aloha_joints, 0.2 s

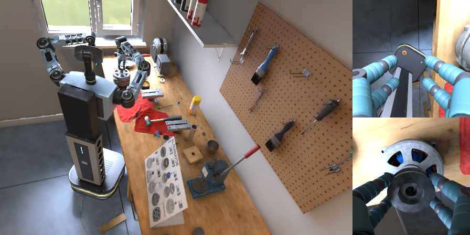R joints 106 9 -89 69 102 -100 -140, 510 -10 170, 1 -4 -100, -94 -35 0, 47, tips 19 -31 130, 19 32 131, -19 32 131, -19 -33 131. L joints 114 52 -88 114 -68 103 6, 398 181 200, 2 2 -100, 51 -86 0, 36, tips 19 26 131, 19 -26 131, -19 -26 131, -19 25 131. Torso joints 674. Base. Camera -919 -617 1281, 69 3 -72, 24 -95 19
[1.997, 0.901, -1.530, 1.994, -1.195, 1.802, 0.102, 0.32, 0.019, 0.026, 0.131, 0.019, -0.026, 0.131, -0.019, -0.026, 0.131, -0.019, 0.025, 0.131, 1.845, 0.158, -1.547, 1.201, 1.772, -1.753, -2.442, 0.42, 0.019, -0.031, 0.130, 0.019, 0.032, 0.131, -0.019, 0.032, 0.131, -0.019, -0.033, 0.131, 0.674, 0.000, 0.000, 0.000]

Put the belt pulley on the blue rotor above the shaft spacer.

[1.997, 0.902, -1.530, 1.995, -1.195, 1.802, 0.102, 0.32, 0.019, 0.026, 0.131, 0.019, -0.026, 0.131, -0.019, -0.025, 0.131, -0.019, 0.025, 0.130, 1.835, 0.164, -1.538, 1.199, 1.780, -1.745, -2.450, 0.28, 0.018, -0.015, 0.127, 0.019, 0.003, 0.122, -0.018, 0.005, 0.123, -0.019, -0.004, 0.122, 0.674, 0.000, 0.000, 0.000]
